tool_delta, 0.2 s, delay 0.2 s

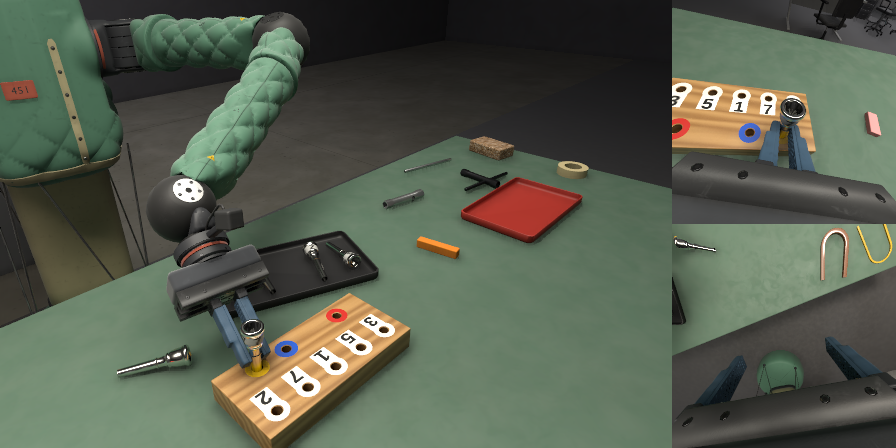R -513 207 522, 0 100 0, -80 0 -60, 110. L -103 393 414, 49 56 -67, -81 0 -59, 13. Camera 445, -1 48 88, 100 1 0

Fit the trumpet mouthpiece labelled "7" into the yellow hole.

R500500500500500500500 L497500501500500500487
